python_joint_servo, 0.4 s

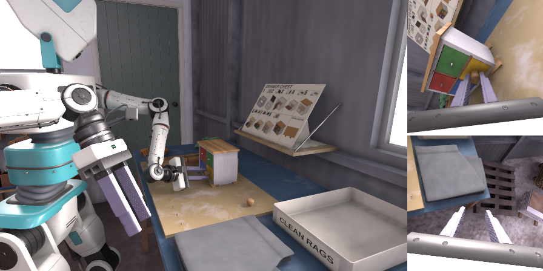R joints 104 80 -100 129 -112 80 49, 451 -363 183, 45 -14 -88, 0 -99 15, 55. L joints 82 3 -134 87 36 -107 -87, 556 201 53, 70 66 -26, 24 -57 -79, 25. Torso joints 365. Base. Camera 601 -770 448, -5 97 -22, 100 5 0
right.servo_j([1.808, 1.388, -1.746, 2.255, -1.955, 1.398, 0.863])
right.gripper.move(0.055)
left.servo_j([1.437, 0.047, -2.346, 1.511, 0.622, -1.860, -1.521])
left.gripper.move(0.025)
torso.move(0.365)
base.move(0.000, 0.000, 0.000)

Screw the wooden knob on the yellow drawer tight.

right.servo_j([1.809, 1.387, -1.745, 2.256, -1.955, 1.399, 0.865])
left.servo_j([1.457, 0.154, -2.292, 1.634, 0.542, -1.813, -1.331])
left.gripper.move(0.040)
